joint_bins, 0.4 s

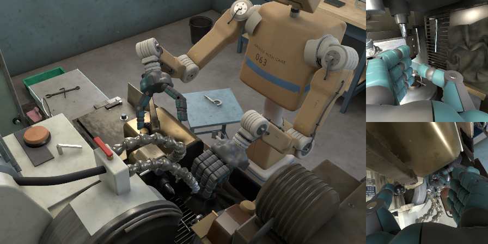R joints 48 16 91 -120 100 80, 636 -54 300, 24 69 -68, -77 57 30, 135, tips 0 -92 176, 43 68 183, 14 68 183, -14 68 183, -43 68 183. L joints 24 6 113 5 -93 5, 637 206 175, 67 -4 -74, -74 6 -67, 14, tips 0 -9 167, 43 -49 183, 14 -49 183, -14 -49 183, -43 -49 183. Torso joints 676. Camera 1211 738 1152, -48 -57 -66, -78 63 2

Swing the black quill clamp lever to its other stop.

131 164 131 168 132 130 175 128 125 128 128 117 128 128 117 128 128 117 128 128 117 128 140 120 81 124 140 120 21 128 128 128 128 128 128 128 128 128 128 128 128 128 128 128 128
